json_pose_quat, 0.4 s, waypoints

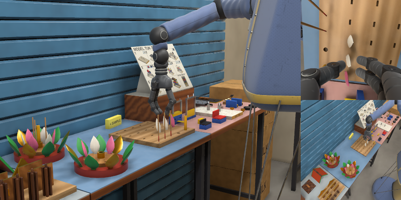R 517 -490 94, -3 3 -100, 91 -41 -4, 23, tips 0 -23 177, 15 22 178, -15 22 178. Base. Camera 275 1370 503, 16 -97 -19, -99 -16 -1
{"arm": {"position": [0.517, -0.490, 0.094], "rotation": [0.023, -0.839, -0.543, 0.006], "gripper": 0.023, "thumb": [0.000, -0.023, 0.177], "index": [0.015, 0.022, 0.178], "middle": [-0.015, 0.022, 0.178]}, "base": [0.000, 0.000, 0.000]}

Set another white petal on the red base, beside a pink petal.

{"arm": {"position": [0.516, -0.498, 0.084], "rotation": [0.019, -0.841, -0.540, 0.011]}, "base": [0.000, 0.000, -0.001]}
